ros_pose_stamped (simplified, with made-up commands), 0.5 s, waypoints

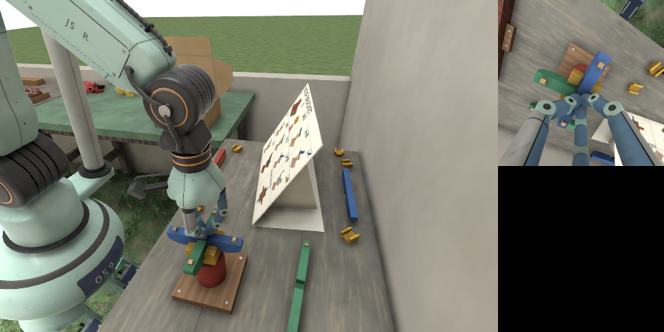R 343 7 163, -1 -1 -100, 0 100 -1, 0, tips 0 -8 147, 6 4 148, -7 4 147. Base. Camera 513 -277 527, -22 79 -57, 97 25 -3
pose: {position: {x: 0.3428, y: 0.0067, z: 0.1633}, orientation: {x: -0.002, y: -1.000, z: 0.006, w: 0.003}}
gripper: {position: 0.0000}
thumb: {thumb_x: 0.0000, thumb_y: -0.0077, thumb_z: 0.1471}
index: {index_x: 0.0058, index_y: 0.0035, index_z: 0.1476}
middle: {middle_x: -0.0069, middle_y: 0.0036, middle_z: 0.1471}
base: {forward: 0.0000, left: 0.0000, turn_left: 0.000}

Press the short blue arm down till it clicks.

pose: {position: {x: 0.3427, y: 0.0066, z: 0.1498}, orientation: {x: -0.002, y: -1.000, z: 0.006, w: 0.003}}
gripper: {position: 0.0336}
thumb: {thumb_x: 0.0000, thumb_y: 0.0202, thumb_z: 0.1267}
index: {index_x: -0.0283, index_y: -0.0161, index_z: 0.1148}
middle: {middle_x: 0.0269, middle_y: -0.0152, middle_z: 0.1152}
base: {forward: 0.0000, left: 0.0001, turn_left: 0.000}
